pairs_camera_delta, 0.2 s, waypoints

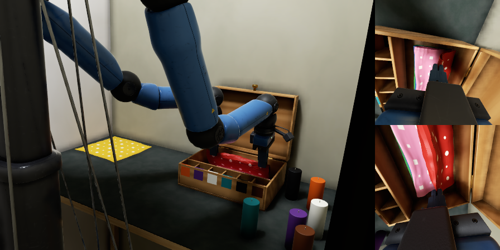R 269 137 1138, 5 91 42, 51 -39 77, 2. L 103 103 1230, 5 91 42, 50 -38 77, 2. Base. Camera 527, 4 -96 -27

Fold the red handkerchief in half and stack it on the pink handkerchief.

R: position x=-8 y=+14 z=-7 rotation rx=-2.3 ry=-0.5 rz=+1.3 grip=-2 | L: position x=-7 y=+16 z=-7 rotation rx=-2.3 ry=-0.5 rz=+1.3 grip=-2 | base forward=+0 left=+0 turn_left=+0.0
